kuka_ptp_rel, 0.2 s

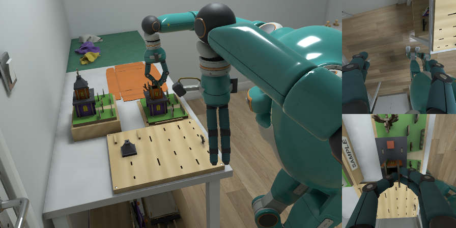R joints 87 82 -54 100 -83 97 25, 494 -335 140, -2 1 -100, -97 -25 2, 0, tips 0 -9 145, 12 8 147, -12 8 147. L joints 92 101 -34 127 -57 107 -32, 329 308 272, 0 0 -100, 0 -100 0, 126, tips 0 75 145, 12 -74 147, -12 -74 147. Torso joints 426. Base. Camera 392 857 631, 4 -88 -48, -100 -1 -7

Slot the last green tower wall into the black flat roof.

R: PTP_REL {A1 -0.07, A2 -0.10, A3 -0.05, A4 -0.02, A5 -0.10, A6 -0.10, A7 0.04}
